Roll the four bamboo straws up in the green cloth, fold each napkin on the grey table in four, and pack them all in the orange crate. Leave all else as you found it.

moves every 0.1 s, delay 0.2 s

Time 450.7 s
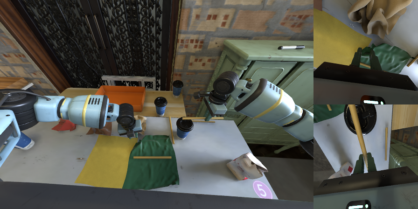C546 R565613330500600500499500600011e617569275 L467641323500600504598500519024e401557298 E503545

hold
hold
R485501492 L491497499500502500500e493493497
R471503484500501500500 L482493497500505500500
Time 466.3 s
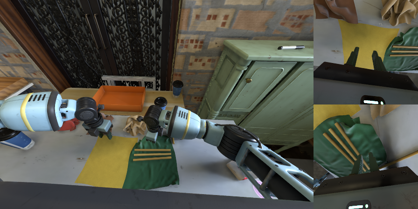C546 R497645318500600500532500595019e568589288 L434630317500600500598500482040e374547278 E503545

R503491514500517500500
R503491514500516500500
R503491515500516500500
R504491515500517500500
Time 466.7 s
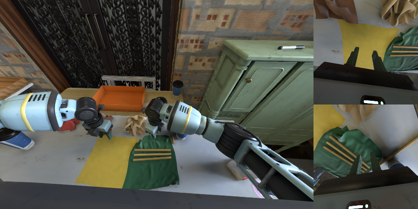C546 R498641324500600500552500585026e567587289 L434630317500600500598500482040e374547278 E503545

R504491514500517500500
R504492514500517500500
R503492514501516500500
R503491514501516499500
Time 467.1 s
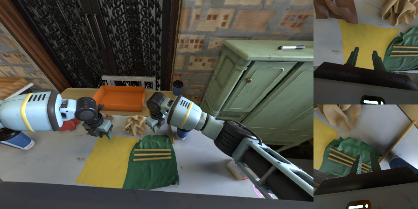C546 R500637330500600499572501569026e566586290 L434630317500600500598500482040e374547278 E503545

R503490514500517499500
R504491515500517500500
R509496518500516500500e500492504
R515500520500515500500
